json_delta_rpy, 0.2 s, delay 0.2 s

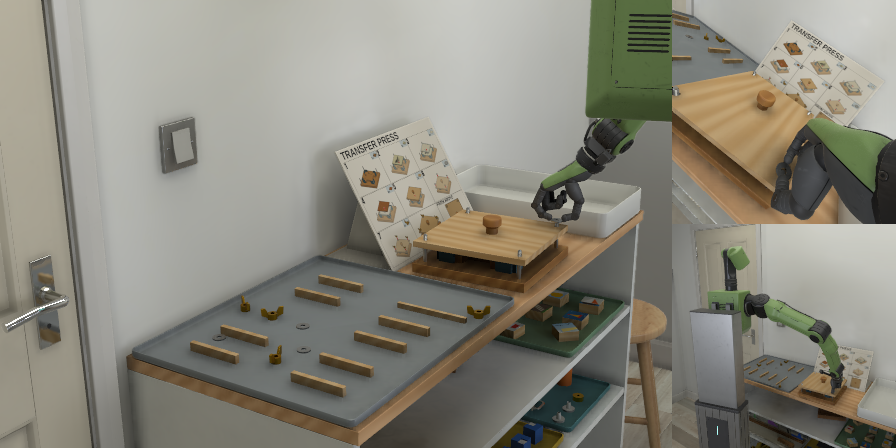R 239 -547 80, 0 7 -100, 100 -9 -1, 9, tips 17 29 107, 18 63 108, 6 44 66, -10 41 59. Base. Camera -29 1543 766, 33 -89 -31, -94 -34 -2

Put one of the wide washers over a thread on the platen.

{"arm": {"position": {"x": -0.4, "y": 0.6, "z": -1.9}, "rotation": {"roll": -0.2, "pitch": 0.0, "yaw": -1.1}, "grip": 0.05}}
